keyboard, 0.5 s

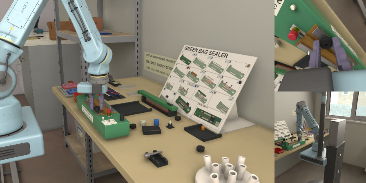R -138 336 963, 0 100 0, -100 0 9, 23. Base. Camera 417, 0 28 96, 100 0 0

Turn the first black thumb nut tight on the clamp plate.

> a7 s8 e63 x23
